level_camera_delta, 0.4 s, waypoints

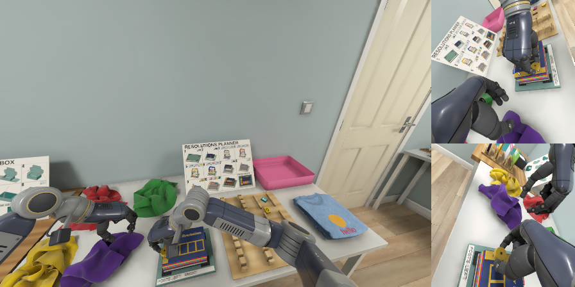R -167 515 287, 0 100 0, -99 0 14, 11, tips 14 29 124, 15 66 125, 7 44 64, -10 43 58, -22 41 52. L -308 461 309, 0 100 0, -74 0 -67, 34, tips 15 -22 124, 24 -71 126, 6 -71 125, -10 -40 66, -21 -39 60. Base. Head -12 24. Camera 615, 0 41 91, 100 0 0

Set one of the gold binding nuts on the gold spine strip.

R500508500500500500489t500506499i501494499m500500500r501499500l501499501 L500500500500500500499t500500500i500500500m500500500r500500500l500500500 B500500500 E500500
